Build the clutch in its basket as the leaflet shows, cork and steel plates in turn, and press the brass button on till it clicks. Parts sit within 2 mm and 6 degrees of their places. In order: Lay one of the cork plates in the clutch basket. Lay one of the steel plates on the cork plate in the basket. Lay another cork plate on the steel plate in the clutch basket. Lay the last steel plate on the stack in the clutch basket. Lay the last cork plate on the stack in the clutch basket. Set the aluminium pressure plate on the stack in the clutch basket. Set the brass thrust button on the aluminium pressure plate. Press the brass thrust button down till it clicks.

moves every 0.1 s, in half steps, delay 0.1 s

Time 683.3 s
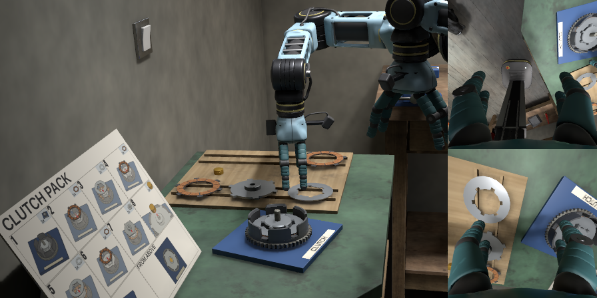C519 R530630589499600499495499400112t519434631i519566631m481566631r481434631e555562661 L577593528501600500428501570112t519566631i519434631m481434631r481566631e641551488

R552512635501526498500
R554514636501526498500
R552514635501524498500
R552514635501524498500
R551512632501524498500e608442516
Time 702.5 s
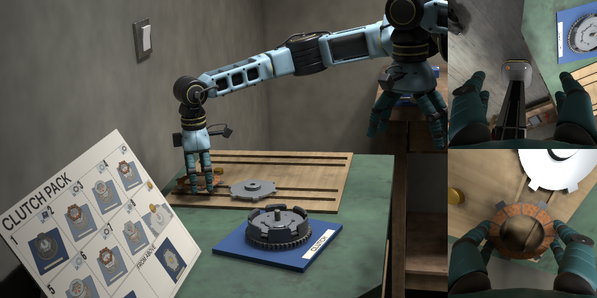C519 R475643622500600500516500401095t519444632i519555632m481555631r481443632e547577647 L577593528500600500428501570112t519566631i519434631m481434631r481566631e641551488

R567446398500484500500
R574458386498484499500
R578468381498484499500
R578474377498484499500
R579478375498484499500e485518467
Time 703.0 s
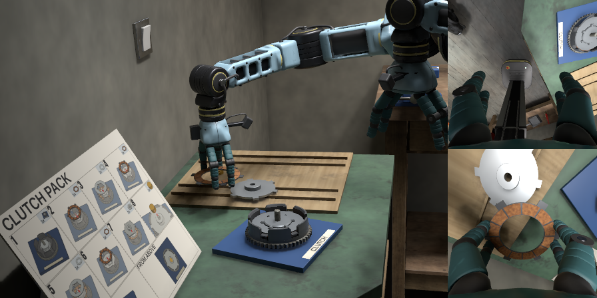C519 R489634601500600501527501404095t519444632i519555632m481555631r481443632e548574650 L577593528501600500428501570112t519566631i519434631m481434631r481566631e641551488

R579482375498484499500
R581486376498484499500
R579490375498484499500
R578494377498484499500
R576498380498484499500
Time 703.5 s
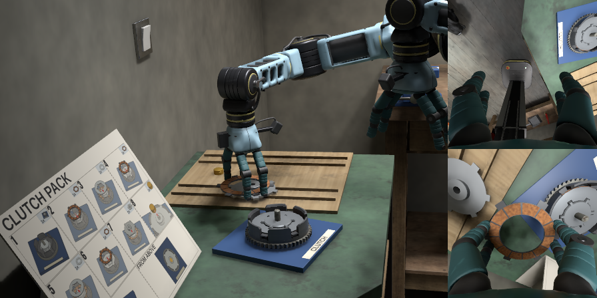C519 R503631578500600500536500407095t519444632i519555632m481555631r481443632e545579642 L577593528500600500428501570112t519566631i519434631m481434631r481566631e641551488

R571498391498484499500
R561500408500484500500
R544498433500488500500
R532498454500490500500
hold
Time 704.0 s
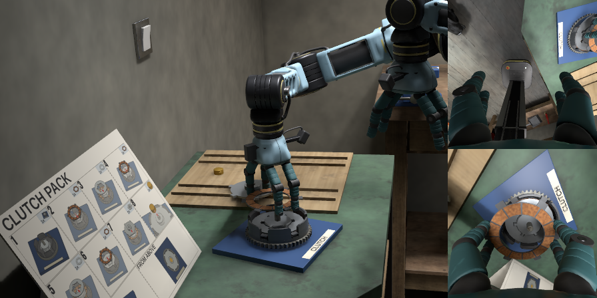C519 R516631556500600501547500412095t519444632i519555632m481555631r481443632e542585628 L577593528500600500428501570112t519566631i519434631m481434631r481566631e641551488

hold
R507498497497498501500
hold
hold
R503498499500500500500
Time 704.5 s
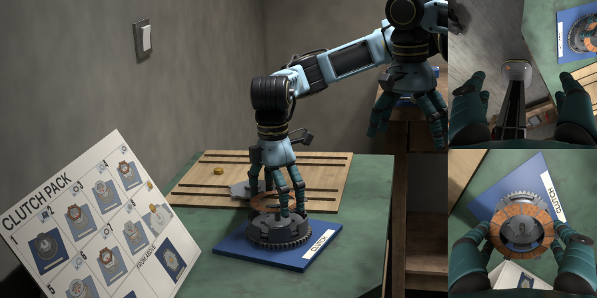C519 R518631554500600500549500413095t519444632i519555632m481555631r481443632e542586626 L577593528500600500428501570112t519566631i519434631m481434631r481566631e641551488

R503504499
R503516499
R503524499500498500500
R502526501
R502520501
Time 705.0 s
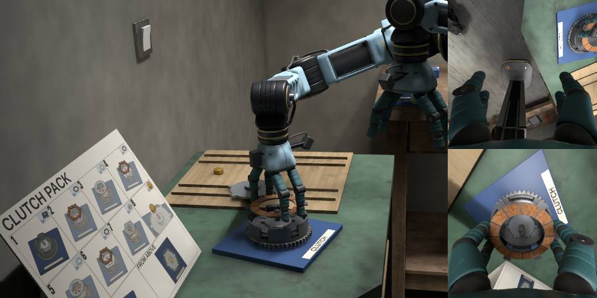C519 R518634554500600500549500413095t519444632i519555632m481555631r481443632e543587626 L577593528500600500428501570112t519566631i519434631m481434631r481566631e641551488

R502514501
hold
hold
Rt500503501i500494501m500493501r500507501
R504496500t500499500i500499500m500500501r500499500
R504494500t500498500i500502500m500502500r500498500
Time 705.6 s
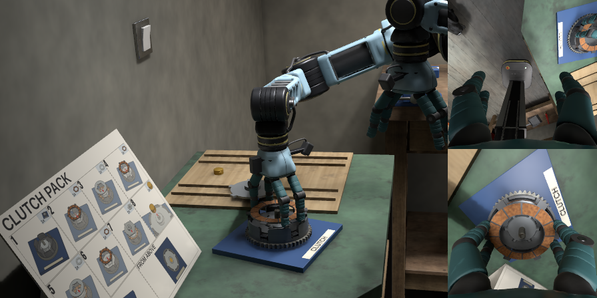C519 R518637554500600500550500413095t519443632i519555632m481555631r481443631e543588626 L577593528500600500428501570112t519566631i519434631m481434631r481566631e641551488

R504492500t500496500i500504500m500504500r500496500
R502486504t500493500i500509500m500509500r500493500
R501478510t500493500i500509500m500509500r500493500
R498470525t500510499i500490499m500490499r500512500
R493466548t500511499i500490499m500489499r500512500
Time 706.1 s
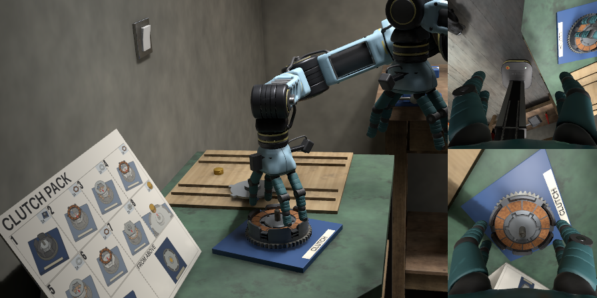C519 R518635554500600500550500413112t519436632i519563632m481564632r481436631e543587627 L577593528500600500428501570112t519566631i519434631m481434631r481566631e641551488

R490470576500502500500m500490499
R486480605t500510499i500491499m500491499r500509499
R483490624t500512500i500489500m500489500r500510500
R481500635t500513500i500488500m500488500r500511500
R482506637t500513500i500488500m500488500r500511500
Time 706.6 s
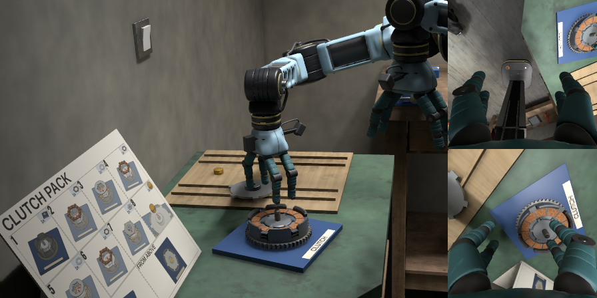C519 R515630570500600499549500413079t519453631i519548631m481548631r481452631e545580641 L577593528500600500428500570112t519566631i519434631m481434631r481566631e641551488

R482514637t500512500i500489500m500488500r500511500
R481522635t500511500i500488500m500488500r500511500
R479530634t500505500i500490500m500494500r500511500
R483532624t500504500i500495500m500495500r500505500
R485532609t500501500m500498500
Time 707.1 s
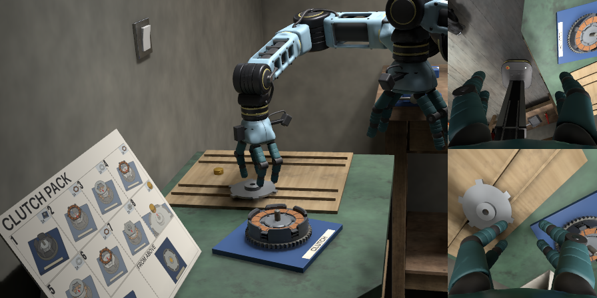C519 R511633595500600499549499413048t519469631i519533631m481533631r481466631e553563660 L577593528500600500428500570112t519566631i519434631m481434631r481566631e641551488

R489526585502502501500t500505500i500494499m500492499r500506499
R493520560t499500500i500499500m500499500r500501500
R496512536i500499500m500499500r500501500
R500506519t500499500
hold
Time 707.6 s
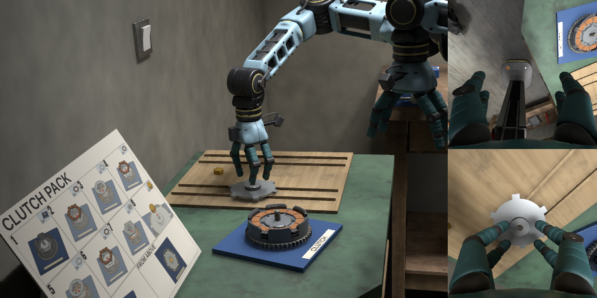C519 R508639614500600500548500412039t518473631i519528631m481528631r481472631e558554664 L577593528500600500428501570112t519566631i519434631m481434631r481566631e641551488

hold
hold
R503510499
R503522499
R503530499
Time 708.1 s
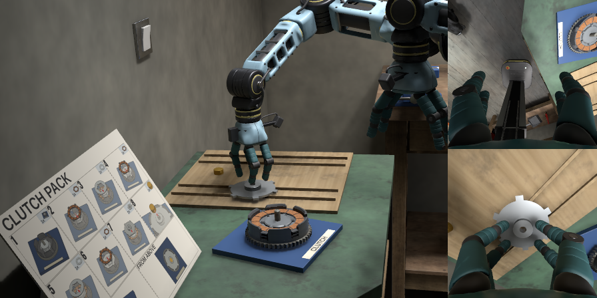C519 R507641616500600500548500412040t519472631i519528631m481528631r481472631e558554664 L577593528500600500428501570112t519566631i519434631m481434631r481566631e641551488

R503528499
R503520499500500500500
R503512499t500506500i500494500m500494500r500506500
R502506501t500512500i500488500m500488500r500512500
R502504501t500512500i500488500m500488500r500513500
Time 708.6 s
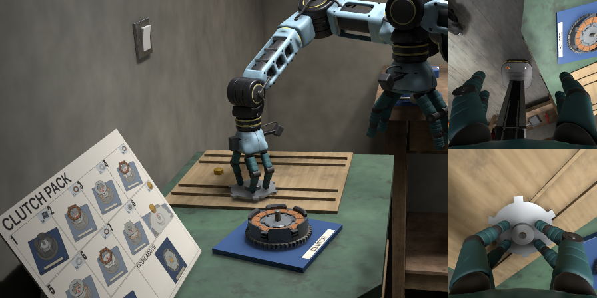C519 R507646615500600500548500412035t519475631i519526631m481526631r481474631e557556663 L577593528500600500428501570112t519566631i519434631m481434631r481566631e641551488

Rt500512500i500488500m500488500r500513500
Rt500501500i500497499m500497499r500504499
Rt500503497i500492496m500491496r500508496
Rt500504497i500491495m500490495r500509495
Rt500509497i500486495m500485495r500514495
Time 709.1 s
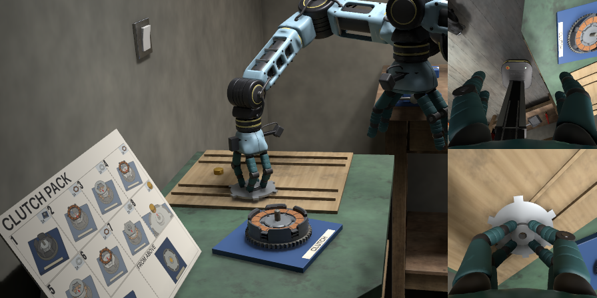C519 R507646615500600500548500412016t519485630i519516631m481517631r481483631e557556663 L577593528500600500428501570112t519566631i519434631m481434631r481566631e641551488

Rt500509498i500486496r500514496
Rt500510497i500485495m500485495r500515495
Ri500484494m500483494r500517494
R504494500500498500500t499510496i500483493m500482493r500518493
R504484498500494500500t499511495i500481492m500481492r500519492
R505464492500490500500t499512495i500480491m500480491r500520491
R507446478500486500500t499513495i500479491m500479491r500521491
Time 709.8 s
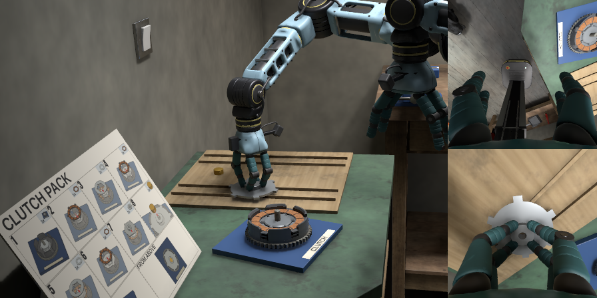C519 R507645615500600500550500413012t519486630i519515631m481516631r481485631e557556663 L577593528501600500428501570112t519566631i519434631m481434631r481566631e641551488

R512434451500482500500i500478490m500478490r500522490
R516430423500480500500
R519440399500480500500
R521456385500482500500
R523470377500482500500
